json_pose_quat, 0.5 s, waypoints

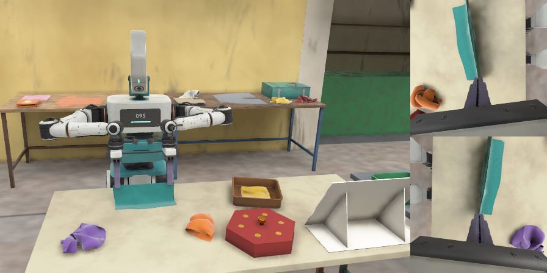R 446 -126 886, 15 0 -99, 99 -1 15, 2. L 449 107 886, 15 1 -99, -99 1 -15, 2. Base. Camera 2008 -117 1606, -93 23 -30, 23 97 4
{"right": {"position": [0.446, -0.126, 0.886], "rotation": [0.052, 0.708, 0.702, 0.052], "gripper": 0.002}, "left": {"position": [0.449, 0.107, 0.886], "rotation": [0.054, -0.703, 0.707, -0.050], "gripper": 0.002}, "base": [0.000, 0.000, 0.000]}

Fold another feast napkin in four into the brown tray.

{"right": {"position": [0.412, -0.126, 0.854], "rotation": [0.086, 0.705, 0.699, 0.085], "gripper": 0.000}, "left": {"position": [0.414, 0.108, 0.854], "rotation": [0.087, -0.700, 0.704, -0.087], "gripper": 0.000}}
